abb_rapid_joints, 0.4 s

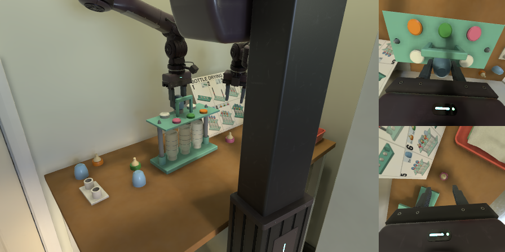R joints -16 -4 13 114 -8 -90 44, 389 -292 210, 13 -3 -99, -76 -64 -9, 53. L joints 79 5 -108 82 -69 -9 0, 420 -29 232, 0 0 -100, -22 97 0, 45. Torso joints 944. Base. Camera -421 394 556, 79 -45 -41, -50 -87 -1
T_ROB_R: MoveAbsJ [-15.9,-4.2,13.5,114.0,-7.7,-89.5,43.8], vmax, fine, tool0;
T_ROB_R: g_MoveTo 53.5;
T_ROB_L: MoveAbsJ [78.6,5.2,-108.3,82.0,-69.4,-8.5,0.0], vmax, fine, tool0;
T_ROB_L: g_MoveTo 45.0;
Set_torso [943.8];
Set_base [0.0,0.0,0.0];

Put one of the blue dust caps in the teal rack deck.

T_ROB_L: MoveAbsJ [78.3,5.3,-108.4,82.2,-69.1,-8.8,0.1], vmax, fine, tool0;
T_ROB_L: g_MoveTo 35.8;
Set_base [-0.2,0.2,0.0];
